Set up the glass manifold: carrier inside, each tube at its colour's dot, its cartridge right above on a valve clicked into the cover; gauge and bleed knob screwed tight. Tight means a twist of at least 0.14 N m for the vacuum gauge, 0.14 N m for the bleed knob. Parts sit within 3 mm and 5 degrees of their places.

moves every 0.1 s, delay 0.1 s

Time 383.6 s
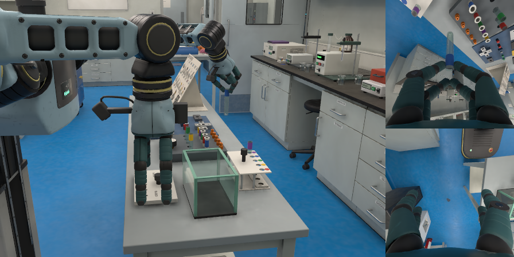C519 R483565380500600500493500600112t519434631i519566631m481566631r481434631e414509346 L532565554532581548418499557011t519513631i519486631m481493629r481507629e454523575

L542538446500509498500
L533547458500507498500
L521550473499506498500
L512545486
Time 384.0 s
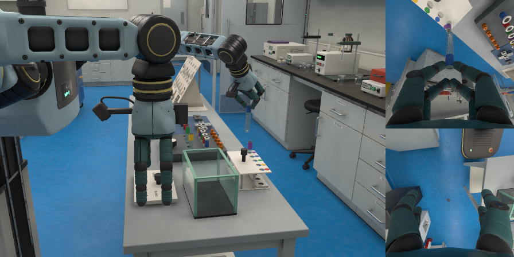C519 R483565379500600500493500600112t519434631i519566631m481566631r481434631e414509347 L548575535536581546423499564011t519513631i519486631m481493629r481507629e466527556

L504536494499503499500
L501526499
L499517501
L499511502
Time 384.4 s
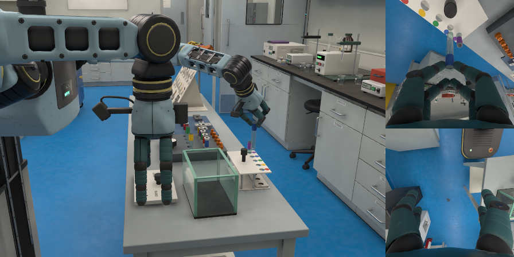C519 R483565380500600500493500600112t519434631i519566631m481566631r481434631e414509346 L551588531539581544425500567011t519513631i519486631m481493629r481507629e468534552

L499506502
hold
hold
hold
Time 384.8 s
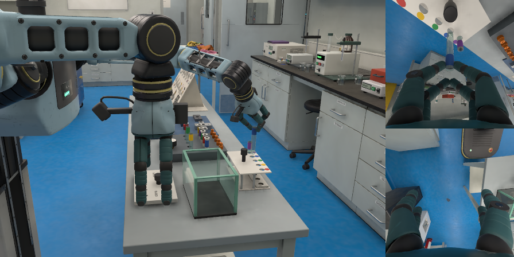C519 R483565380500600500493500600112t519434631i519566631m481566631r481434631e414509346 L552591531539581544426500567011t519513631i519486631m481493629r481507629e468535552

hold
hold
hold
L498499502
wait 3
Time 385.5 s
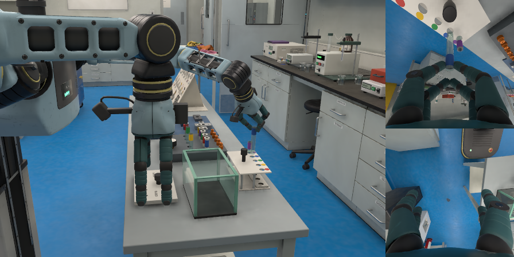C519 R483565380500600500493500600112t519434631i519566631m481566631r481434631e414509347 L551591532539581544426500567011t519513631i519486631m481493629r481507629e468535552

L499500501
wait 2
L498501501500500499500
L498503500
L498504500
L498506500
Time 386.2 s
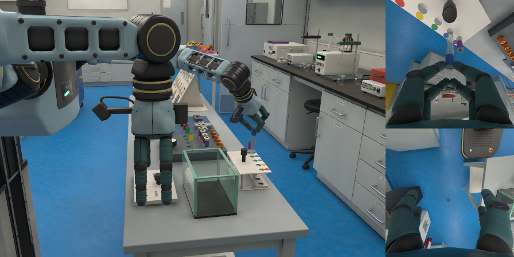C519 R483565380500600500493500600112t519434631i519566631m481566631r481434631e414509347 L551592532540581544426500567011t519513631i519486631m481493629r481507629e468535552

L498509501
L499515501
L499523501e501508494
L499530501
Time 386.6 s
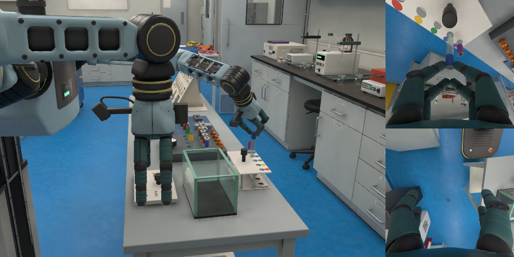C519 R483565380500600500493500600112t519434631i519566631m481566631r481434631e414509347 L551596532540581544426500567011t519513631i519486631m481493629r481507629e468537552

L498530501
L499526501
L498518501
L499512501
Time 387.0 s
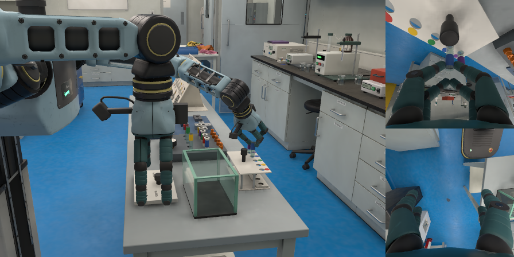C519 R483565380500600500493500600112t519434631i519566631m481566631r481434631e414509346 L551605532539581544426500567011t519513631i519486631m481493629r481507629e468541550

L498506501
hold
hold
hold
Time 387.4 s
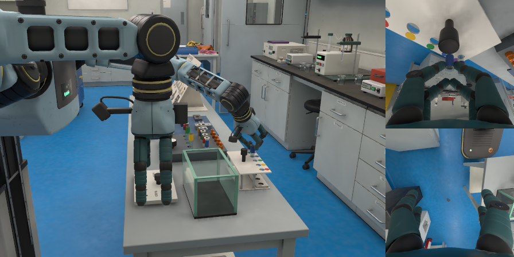C519 R483565380500600500493500600112t519434631i519566631m481566631r481434631e414509347 L551608532540581544426500567011t519513631i519486631m481493629r481507629e468542549

hold
Lt500497499i500505498m500501499r500499499
Lt501500500i500499500m500501500r500501500
Lt500502500i500498500m500498500r500502500
Lt500504500i500496500m500495500r500504500
Lt500507500i500494500m500491501r500508501
Lt500505500i500496500m500490502r500509502
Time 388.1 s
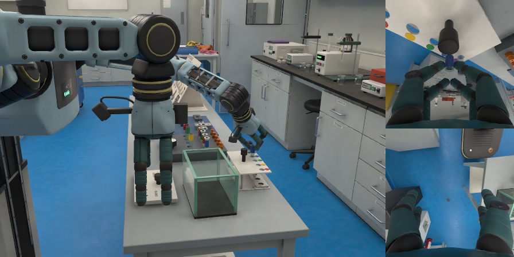C519 R483565380500600500493500600112t519434631i519566631m481566631r481434631e414509346 L551608532540581544426500567014t519515631i519484631m481492629r481509629e468542549

Lm500492502r500508502
hold
L499496501m500497501r500503501
L499489501m500498500
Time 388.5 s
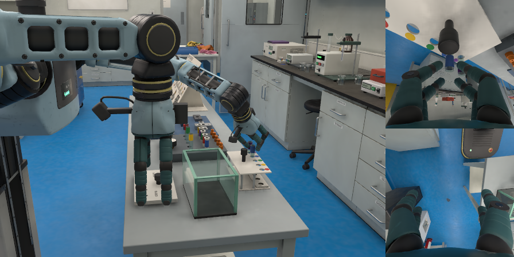C519 R483565380500600500493500600112t519434631i519566631m481566631r481434631e414509346 L551608532540581544426500567024t519520631i519480631m481482631r481518631e468542549

L498478501
L497466503r500501500
L490462509
L479465519
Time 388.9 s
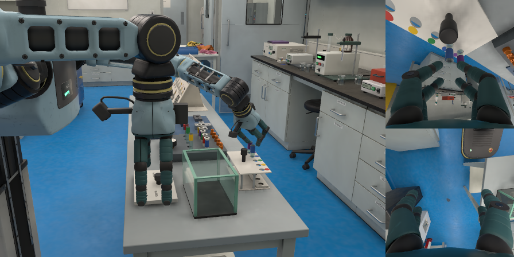C519 R483565380500600500493500600112t519434631i519566631m481566631r481434631e414509346 L551602532540581543426501567024t519520631i519480631m481480631r481519631e468540551

L467474531e482483545
L457485540e473487553
L451495546e466492555
L448502548500499501500e461495553
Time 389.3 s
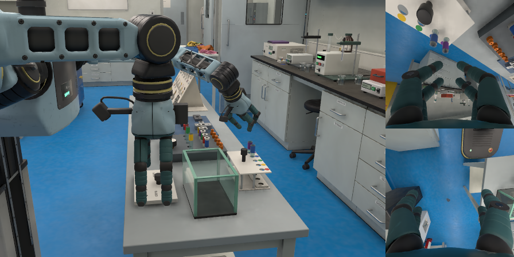C519 R483565380500600500493500600112t519434631i519566631m481566631r481434631e414509346 L542592539541581543426501567024t519520631i519480631m481480631r481520631e462534565

L447506549500498501500
L447508549
L447508548
L446509549
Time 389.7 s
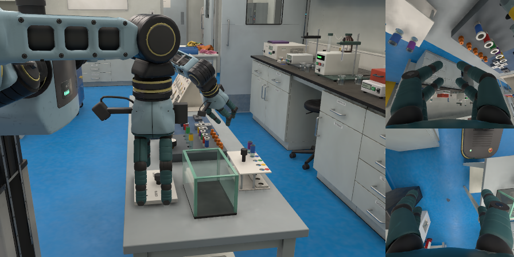C519 R483565380500600500493500600112t519434631i519566631m481566631r481434631e414509346 L527593553541580543426501567024t519520631i519480631m481480631r481520631e448533582

L447509548
L449509546500499501500
L454509541
L461511534
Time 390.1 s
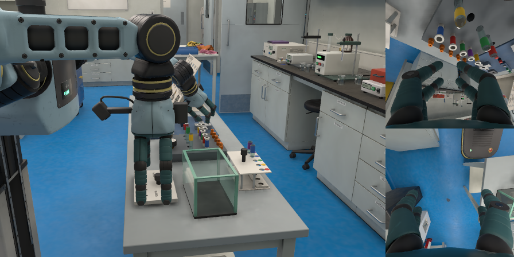C519 R483565380500600500493500600112t519434631i519566631m481566631r481434631e414509346 L508596570540581544425501566024t519520631i519480631m481480631r481520631e428533593

L471511526
L481510517501499501500
L488509510
L493508506
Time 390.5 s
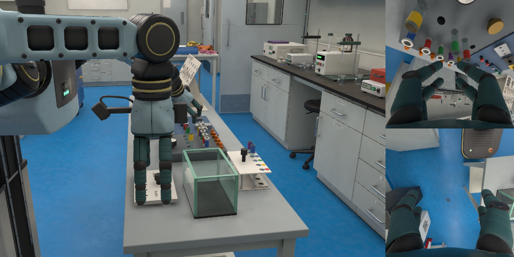C519 R483565380500600500493500600112t519434631i519566631m481566631r481434631e414509346 L497600580539581544425501566024t519520631i519480631m481480631r481520631e415533597

L496505503
L498503501
hold
hold
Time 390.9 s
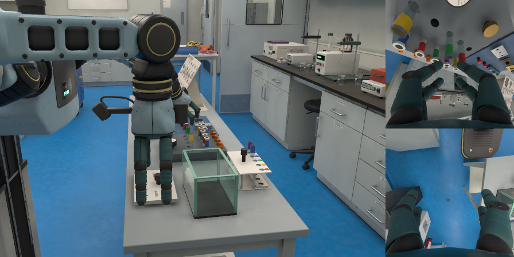C519 R483565380500600500493500600112t519434631i519566631m481566631r481434631e414509346 L495602581539581545425500566024t519520631i519480631m481480631r481520631e414534597

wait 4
L499499499
hold
hold
hold
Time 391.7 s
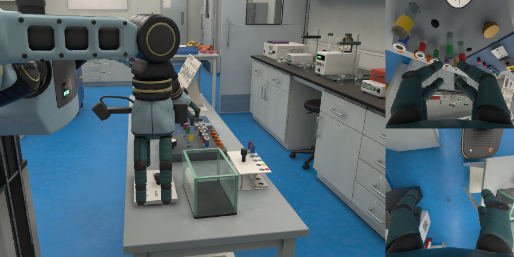C519 R483565380500600500493500600112t519434631i519566631m481566631r481434631e414509346 L495602581538581545425500566024t519520631i519480631m481480631r481520631e414534597

L499504500
L499508500
L499512500
L499513500
L499511500
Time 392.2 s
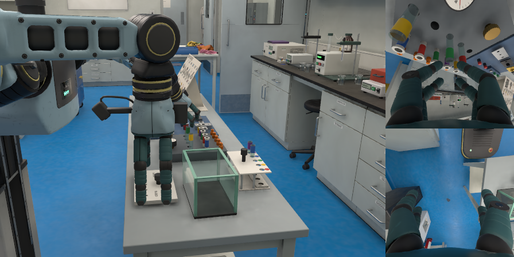C519 R483565380500600500493500600112t519434631i519566631m481566631r481434631e414509346 L495604581538581545425500566024t519520631i519480631m481480631r481520631e415534597

L499507500
L499504500
hold
hold
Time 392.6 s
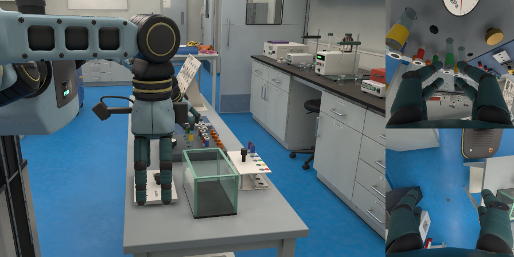C519 R483565380500600500493500600112t519434631i519566631m481566631r481434631e414509346 L495607581538581545424500566024t519520631i519480631m481480631r481520631e416535597

hold
Lt500495500i500505500m500505500r500495500
hold
Lt500495500i500505500r500495500
Lt500495500i500505500m500505500r500495500
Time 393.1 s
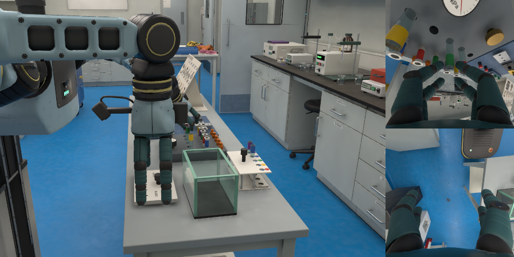C519 R483565380500600500493500600112t519434631i519566631m481566631r481434631e414509346 L496607581538581545425500566018t519517631i519483631m481483631r481517631e416535597

Lt500498499i500504499m500504499r500496499
Lt500495498i500508497m500508497r500492497
L499498500i500508497
L499492500t500495499i500508497m500506498r500494498
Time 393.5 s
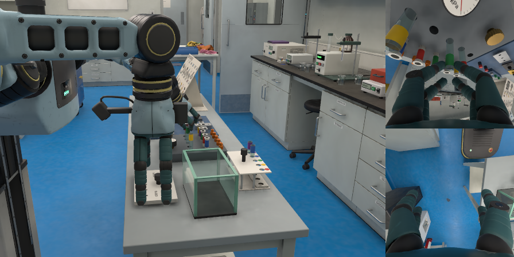C519 R483565380500600500493500600112t519434631i519566631m481566631r481434631e414509346 L496607581538581545425500566012t519514631i519486631m481488630r481511630e416535597

L499484500m500503499
L499472500
L499460500
L501445499
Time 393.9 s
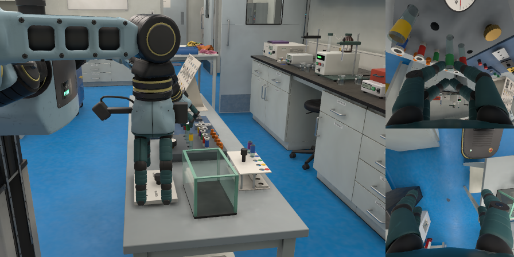C519 R483565380500600500493500600112t519434631i519566631m481566631r481434631e414509346 L496604581539581544425500566011t519513631i519486631m481493628r481507629e414534597

L504435495500501500500
L513431486500502500500
Re501501500 L523433475500503500500e530485494
L535443462500503500500
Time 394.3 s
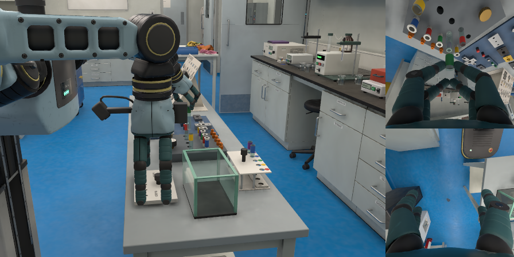C519 R483565380500600500493500600112t519434631i519566631m481566631r481434631e414509346 L497583579539581544425500566011t519513631i519486631m481493628r481507629e413531598

L545454452500504500500
L551468445500505500500
L554478441500505500500
L554487439500505499500e565489456
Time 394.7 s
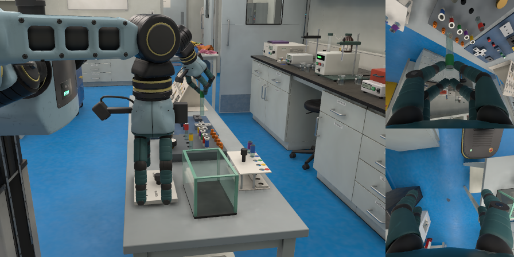C519 R483565380500600500493500600112t519434631i519566631m481566631r481434631e414509346 L511567565540581542428500570011t519513631i519486631m481493628r481507629e431526592

L555494438500506499500e560489450
L555501439500506499500e554493446
L555507439500506499500
L553518442500505499500
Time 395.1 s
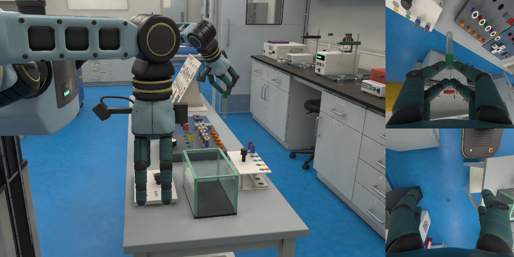C519 R483565380500600500493500600112t519434631i519566631m481566631r481434631e414509346 L530564546542582540432499573011t519513631i519486631m481493628r481507629e452522577

L550529446500505498500
L540542456500505498500
L529550468
L517549481499503498500
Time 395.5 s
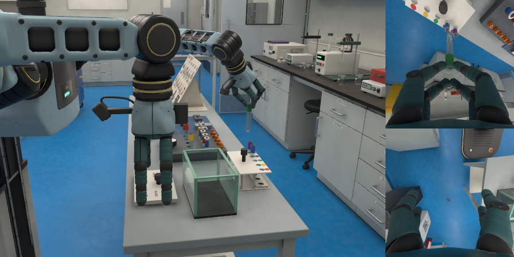C519 R483565380500600500493500600112t519434631i519566631m481566631r481434631e414510346 L548572528544581538436499577011t519513631i519486631m481493628r481507629e466525557

L508542491499503498500
L502532497
L500523501
L499516501
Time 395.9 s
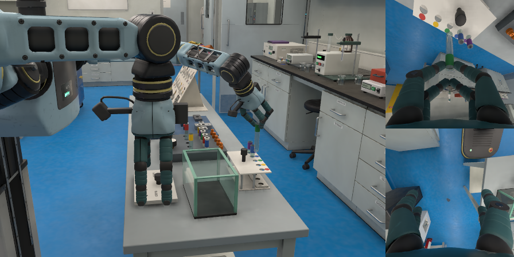C519 R483565380500600500493500600112t519434631i519566631m481566631r481434631e414510347 L553587522546581536438500578011t519513631i519486631m481493628r481507629e468533551

L499511501
hold
hold
hold
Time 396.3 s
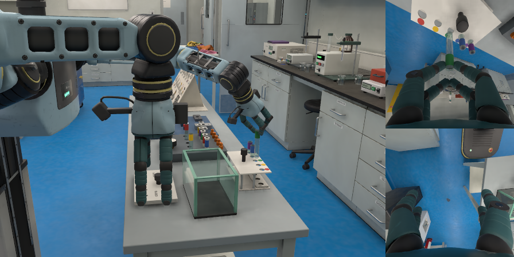C519 R483565380500600500493500600112t519434631i519566631m481566631r481434631e414510346 L553591522546581536439500579011t519513631i519486631m481493628r481507629e468535550

hold
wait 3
L498499502
hold
hold
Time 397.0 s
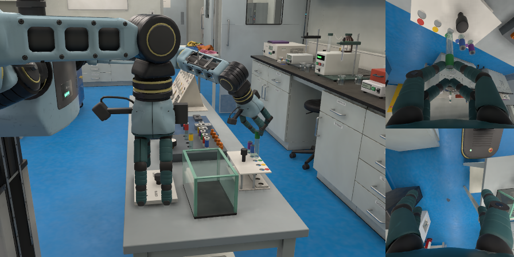C519 R483565380500600500493500600112t519434631i519566631m481566631r481434631e414510346 L553591522547581536439500579011t519513631i519486631m481493628r481507629e468535551

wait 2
L498501502501500501500
L498503502502500501500
L498505501
L499506501
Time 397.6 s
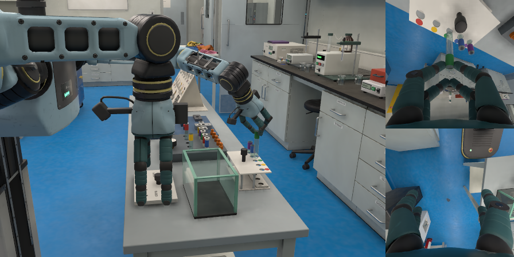C519 R483565380500600500493500600112t519434631i519566631m481566631r481434631e414510346 L553592523546581537439499579011t519513631i519486631m481493628r481507629e468535551

L499509501e501501496
L499514501
L498523501
L498531501
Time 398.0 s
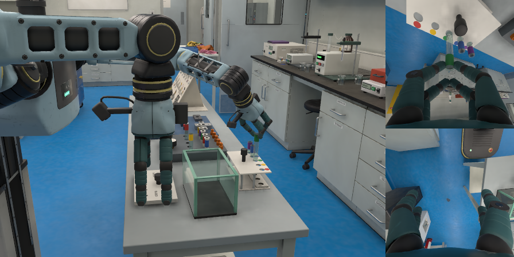C519 R483565380500600500493500600112t519434631i519566631m481566631r481434631e414509346 L553595523546581537439498579011t519513631i519486631m481493628r481507629e469536549

L499530501
L499526501
L499518501
L498512501
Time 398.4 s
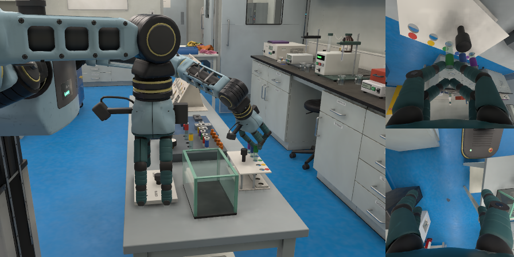C519 R483565380500600500493500600112t519434631i519566631m481566631r481434631e414509346 L553604523545581538438498579011t519513631i519486631m481493628r481507629e469540548

L498506501
hold
hold
hold
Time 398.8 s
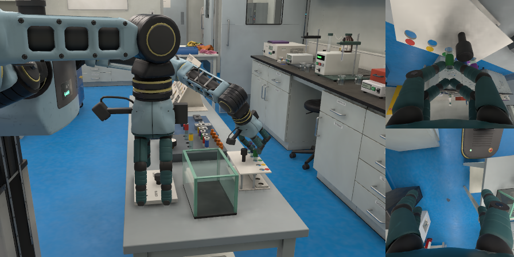C519 R483565380500600500493500600112t519434631i519566631m481566631r481434631e414509346 L553607523546581537439498579011t519513631i519486631m481493628r481507629e469542547

Li500505499m500501500
Lt500499500i500502500r500499500
Lt500501500i500499500m500499500r500501500
Lt500504500i500497500m500497500r500503500
Lt500505500i500495500m500495500r500506500
Lt500506500i500494500m500491501r500509501
Lt500503500i500497500m500491502r500509502
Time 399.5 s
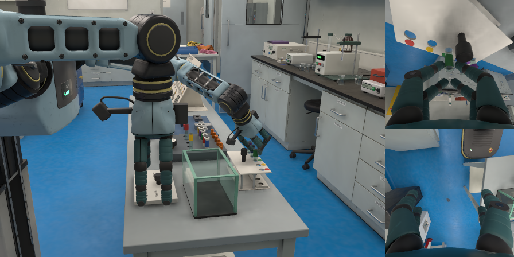C519 R483565380500600500493500600112t519434631i519566631m481566631r481434631e414509346 L553608523546581537439498579019t519518631i519482631m481489629r481511629e469542547

Lr500507502
L499498501m500496501r500505501
L499492501m500497501
L499484501
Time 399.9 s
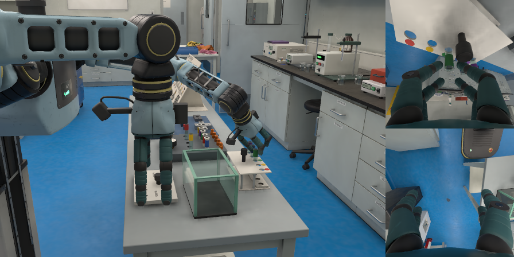C519 R483565380500600500493500600112t519434631i519566631m481566631r481434631e414509346 L553607523546581537439498579024t519520631i519480631m481482630r481519631e469542547

L498471502500499500500
L495462506
L485461518500497500500e495479524
L474468531499496500500e487480540
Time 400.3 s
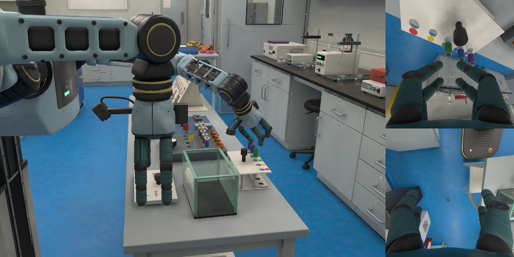C519 R483565380500600500493500600112t519434631i519566631m481566631r481434631e414509346 L552598524546581538438498578024t519520631i519480631m481480631r481520631e468539549

L464480543499494500500e480485549
L458490551499493500500e475491551
L455498555500492501500
L453504557500491501500
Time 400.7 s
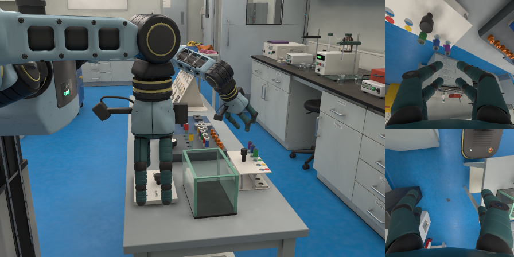C519 R483565380500600500493500600112t519434631i519566631m481566631r481434631e414509346 L540591537544581540433500575024t519520631i519480631m481480631r481520631e462533564

L452507557500490501500
L452507557500489501500
L452507557500489501500
L452507556500489500500
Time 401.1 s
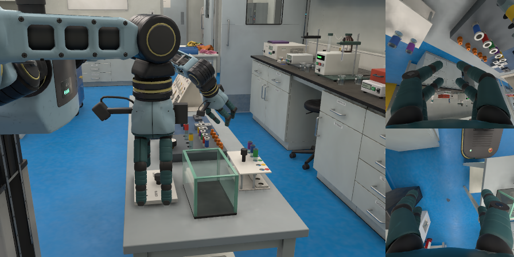C519 R483565380500600500493500600112t519434631i519566631m481566631r481434631e414508346 L525593555539581544426500567024t519520631i519480631m481480631r481520631e449533580

L452507556500490500500
L452508556500490500500
L453508555500491500500
L455508553500492500500
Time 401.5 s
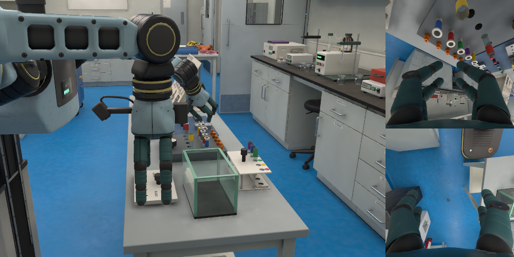C519 R483565380500600500493500600112t519434631i519566631m481566631r481434631e414508346 L511595571535581547420500560024t519520631i519480631m481480631r481520631e433533591

L462508545500494501500
L469509536500495501500
L478509526
L485510517
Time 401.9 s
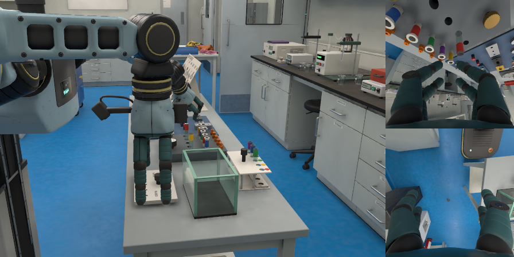C519 R483565380500600500493500600112t519434631i519566631m481566631r481434631e414509346 L497598587531581549415500553024t519520631i519480631m481480631r481520631e417533597

L491509509
L495507505501499500500
hold
hold
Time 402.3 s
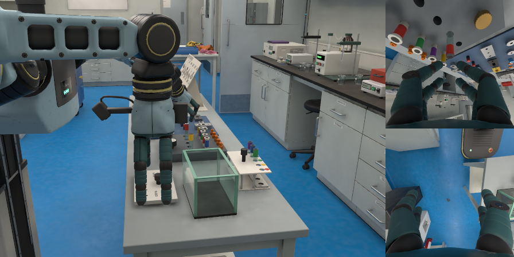C519 R483565380500600500493500600112t519434631i519566631m481566631r481434631e414509346 L494602591530581550414500552024t519520631i519480631m481480631r481520631e413533598

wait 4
L499500499
L499500498
hold
hold
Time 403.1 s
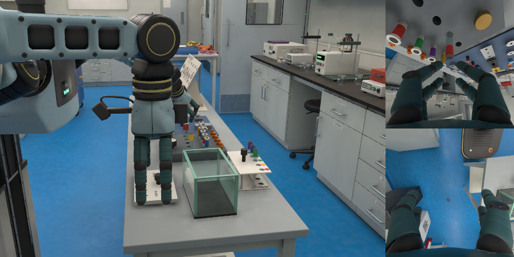C519 R483565380500600500493500600112t519434631i519566631m481566631r481434631e414509346 L493602591530581551414500551024t519520631i519480631m481480631r481520631e413533598

L499499500
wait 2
L499504500
L499508500
L499512500
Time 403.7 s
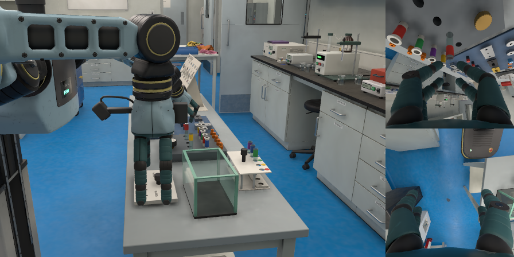C519 R483565380500600500493500600112t519434631i519566631m481566631r481434631e414509346 L493602591530581551414500551024t519520631i519480631m481480631r481520631e413533597

L500512500
L500510500
L499508500
hold
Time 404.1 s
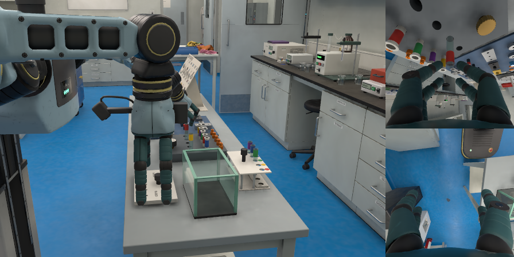C519 R483565380500600500493500600112t519434631i519566631m481566631r481434631e414509346 L494606591530581551414500551024t519520631i519480631m481480631r481520631e414534597

hold
hold
hold
Lt500495500i500505500m500505500r500496500
hold
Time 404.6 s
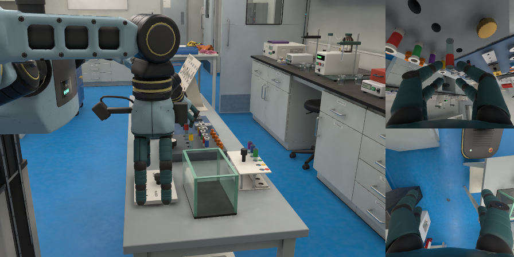C519 R483565380500600500493500600112t519434631i519566631m481566631r481434631e414509346 L494607591530581551414500551023t519520631i519480631m481480631r481520631e415534597

Lt500495500i500505500m500505500r500496500
Lt500496500i500505500m500505500r500496500
Lr500496500
Lt500497499i500505498m500504499r500497499
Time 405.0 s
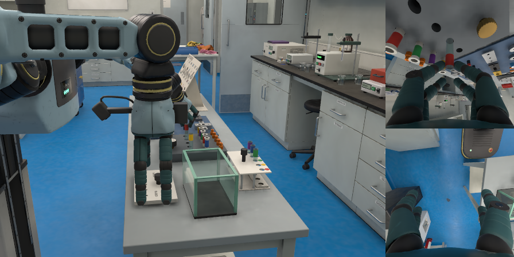C519 R483565380500600500493500600112t519434631i519566631m481566631r481434631e414509346 L494607591530581551414500551013t519514631i519485632m481486631r481515631e415534597

Lt500495497i500509496m500507497r500494497
hold
L499495500t500494498i500510497m500506498r500494498
L499488500i500509497
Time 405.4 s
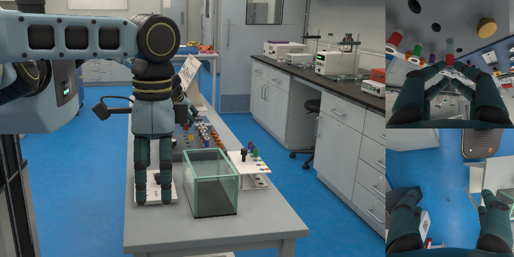C519 R483565380500600500493500600112t519434631i519566631m481566631r481434631e414509346 L494607591530581551414500551011t519514630i519486631m481493629r481509628e415534597

L499477500r500498500
L499465500
L502454495500503500500
L508446487500508500500
